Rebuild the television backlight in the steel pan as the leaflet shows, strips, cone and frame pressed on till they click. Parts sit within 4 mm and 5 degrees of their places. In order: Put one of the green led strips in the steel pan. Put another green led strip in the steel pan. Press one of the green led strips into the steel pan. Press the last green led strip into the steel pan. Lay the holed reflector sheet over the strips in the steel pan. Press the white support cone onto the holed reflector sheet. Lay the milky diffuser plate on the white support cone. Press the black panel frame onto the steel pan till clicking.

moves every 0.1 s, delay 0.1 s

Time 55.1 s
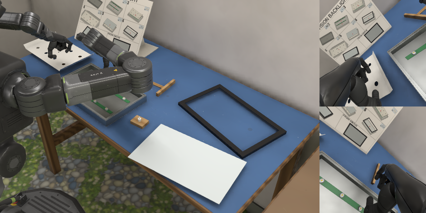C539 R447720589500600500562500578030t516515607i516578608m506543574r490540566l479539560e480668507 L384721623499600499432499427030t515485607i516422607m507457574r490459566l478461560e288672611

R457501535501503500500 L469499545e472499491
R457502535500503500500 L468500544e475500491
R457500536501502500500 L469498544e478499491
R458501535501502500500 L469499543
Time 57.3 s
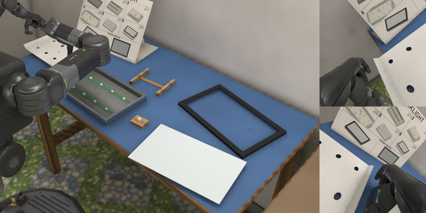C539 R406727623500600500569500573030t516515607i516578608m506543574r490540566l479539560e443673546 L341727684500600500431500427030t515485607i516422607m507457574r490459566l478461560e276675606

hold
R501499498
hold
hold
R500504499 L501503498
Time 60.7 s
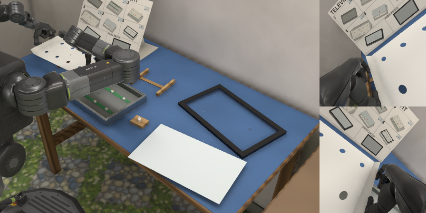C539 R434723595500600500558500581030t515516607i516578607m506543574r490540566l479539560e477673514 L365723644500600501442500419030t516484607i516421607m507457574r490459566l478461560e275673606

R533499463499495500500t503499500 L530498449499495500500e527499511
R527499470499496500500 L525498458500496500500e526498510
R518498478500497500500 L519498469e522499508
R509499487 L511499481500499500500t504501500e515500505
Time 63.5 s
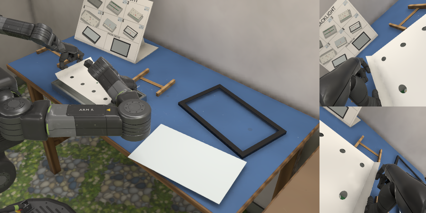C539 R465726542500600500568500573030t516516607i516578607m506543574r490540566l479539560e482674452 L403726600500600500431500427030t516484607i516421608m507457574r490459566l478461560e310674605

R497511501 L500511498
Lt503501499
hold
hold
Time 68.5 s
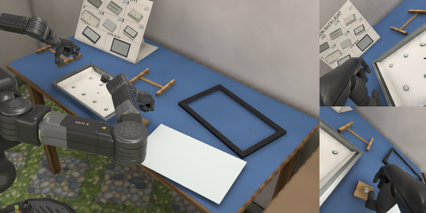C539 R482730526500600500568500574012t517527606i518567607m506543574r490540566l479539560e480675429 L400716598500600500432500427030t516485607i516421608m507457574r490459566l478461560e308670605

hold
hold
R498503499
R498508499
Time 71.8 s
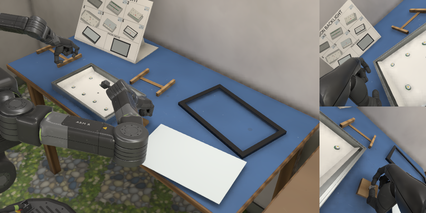C539 R481734526500600500568500573001t518534606i520557608m506543564r491541558l479540552e480676430 L398716601500600500432500427030t516485607i516421608m507457574r490459566l478461560e304670604

R484460515m500501499r499501499l500501499 L468499529e461498491
R471471527 L464500533e458497488
R463485536 L464499533
R460493540m500501500r500501499 L466499532
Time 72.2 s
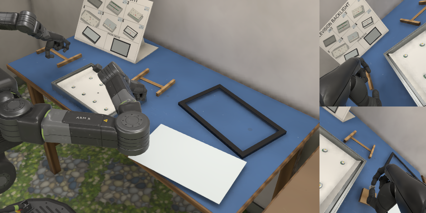C539 R471722536500600500568500574001t518534606i520557608m506544563r490542557l478541551e482673443 L383716614500600500432500427030t516485607i516421608m507457574r490459566l478461560e287670600

R459498541 L472498526
R459499540e494498559 L480499517
R459499540 L488499509
R459499539
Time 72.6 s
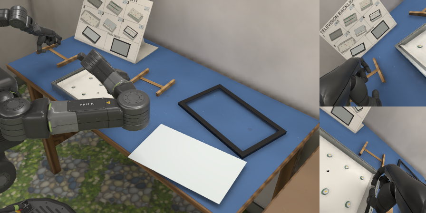C539 R456721551500600500568500574002t518534606i520557608m506545563r490542556l478541551e481673461 L375716622500600500432500427030t516485607i516421608m507457574r490459566l478461560e280670596

R459502539 L499499499
R461504538
R468513531
R478527520
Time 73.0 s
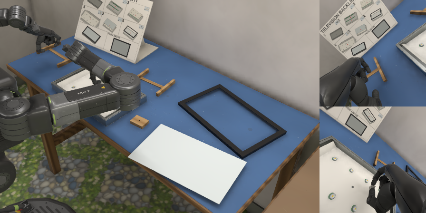C539 R438724569500600500568500574002t518534606i520557608m506545563r490542556l478541551e472674489 L374716622500600500432500427030t516485607i516421608m507457574r490459566l478461560e279670595

R488533510
R495527503
R499516499
R500507499
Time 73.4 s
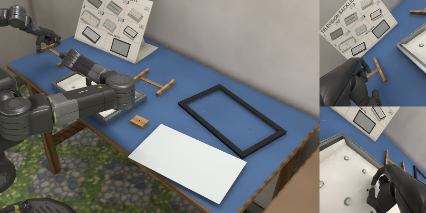C539 R434735572500600500568500574002t518534606i520557608m506545563r490542556l478541551e469680492 L374716622500600500432500427030t516485607i516421608m507457574r490459566l478461560e279670595

hold
hold
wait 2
Rt503510495r500501499
R501498498
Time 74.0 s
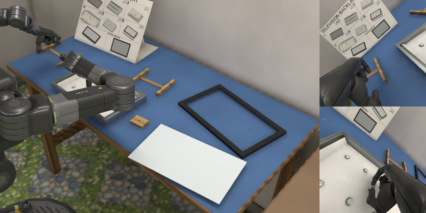C539 R434736572500600500568500574002t518534606i520557608m506545563r490542556l478541551e469681492 L374716622500600500432500427030t516485607i516421608m507457574r490459566l478461560e279670595

R502498497 L501498498
hold
hold
hold
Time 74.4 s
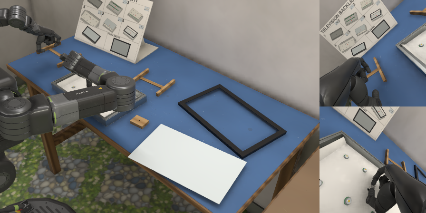C539 R435736571500600500568500574002t519534606i520557608m506545563r490543556l478541551e469680492 L374716622500600500432500427030t516485607i516421608m507457574r490459566l478461560e279670596

R500500499498500498500
R500502498496501496500
R500503498496501497500
R500503498
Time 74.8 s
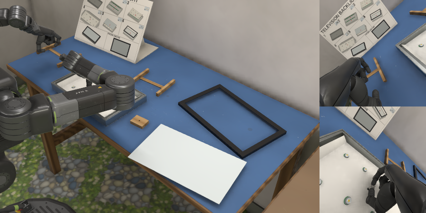C539 R435737571504600497568500573002t519534606i520557608m506545563r490543556l478541551e468680494 L374716622500600500432500427030t516485607i516421608m507457574r490459566l478461560e279670596

R500503499
R500503499
R500503499
R500502499
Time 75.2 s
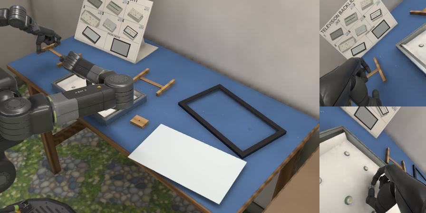C539 R435738571504600495568501573002t519534606i520557608m506545563r490543556l478541551e467681494 L374716622500600500432500427030t516485607i516421608m507457574r490459566l478461560e279670596

hold
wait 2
R500501498
R500503498
R500505498
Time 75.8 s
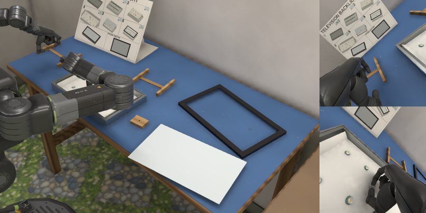C539 R435739571504600496568500573002t519534606i520557608m506545563r490543556l478541551e467681494 L374716622500600500432500427030t516485607i516421608m507457574r490459566l478461560e279670596

R500506498
R500508498
R500509498t501510496
hold
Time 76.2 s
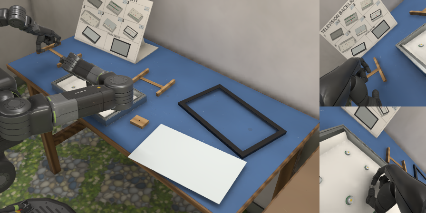C539 R435740571504600496568500573002t519534606i520557607m506545563r490543556l478541551e467681494 L374716622500600500432500427030t516485607i516421608m507457574r490459566l478461560e279670596

R500507499
hold
hold
R500503498t500505498i500494497
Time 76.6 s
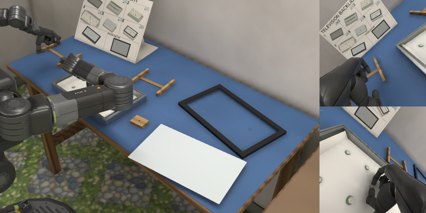C539 R435740571504600496569500573002t519534606i520557607m506545563r490543556l478541551e467681494 L374716622500600500432500427030t516485607i516421608m507457574r490459566l478461560e279670596

R500500498t501500500i500499500
R500499499t500499500i500501500
R500497498t500498500i500502500
Rt500497501i500503500
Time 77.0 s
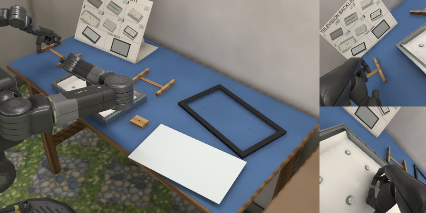C539 R435740571504600496568501573003t519533606i520558607m506545563r490543556l478541551e467681494 L374716622500600500432500427030t516485607i516421608m507457574r490459566l478461560e279670596

R500497499t500499500i500499500
R500495499t500495500i500506500m500500501r500499501l500500501
R500492499t499498500i499504500m500499505r500498504l500500503 L500499498
R500488499t499493501i498510500m500500506l500499503 L504499493500499500500
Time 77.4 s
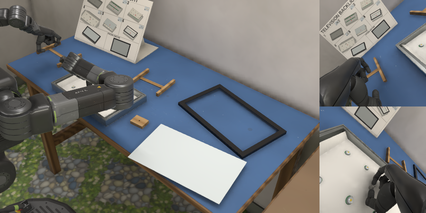C539 R435738571504600496568501573008t519530606i520561607m506545563r490542556l478541551e467680494 L374716622500600500432500427030t516485607i516421608m507457574r490459566l478461560e279670596

R501483498t498489501i497512500m500500506r500499507l501498506 L509500487500497500500
R504471497500499500500t498489501i498514500m500500506r500499505l500499503 L516501478500494500500
R511463495501498500500t497491500i498510500m500499505r500500504l500500503 L522502471501491500500
R525467490501495500500t499496500r500500502l500500502 L528503464501490500500
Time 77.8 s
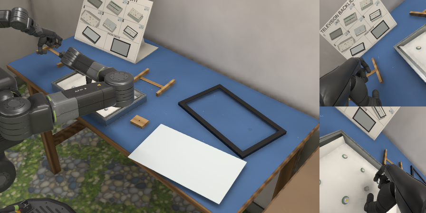C539 R436729571504600496568500574026t516518607i517576608m506544571r490540563l478540557e469674492 L379717616500600500437500423030t516485607i516421608m507457574r490459566l478461560e286670599

R539477484501492501500r500500502 L531503460500489501500
R549487481500491502500m500500501 L532503457500488501500e556500515
R551494480501491502500l501500501 L531503458500488500500e560499510
R551497480501491501500r500500501 L528503461500489500500e558501506
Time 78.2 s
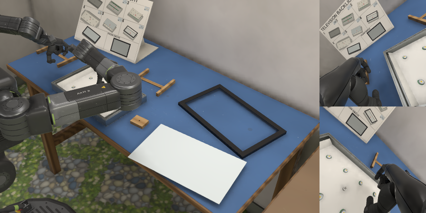C539 R450721566503600497561501579030t516516607i516579607m506544574r490540565l478540558e476671480 L390718602500600500448500414030t516485607i516421608m507457574r490459566l478461560e302671604

R550498480501490501500 L524504466500490500500e554503502
R551498480501490501500 L518502475500492500500
R551498480501491501500 L512501483500495500500
R547497482501491501500 L505500492
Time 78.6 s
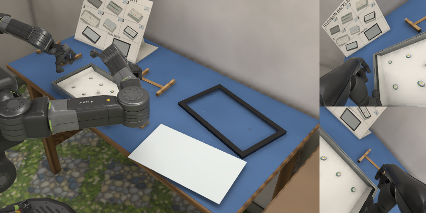C539 R474721557501600498548501588030t516516607i516579607m506544574r490540566l479540559e482671457 L402720588500600501462500407030t516485607i516421608m507457574r490459566l478461560e325672606

R542497484501492501500 L501499497
R531498488501494501500
R520499492501496500500
R509499496
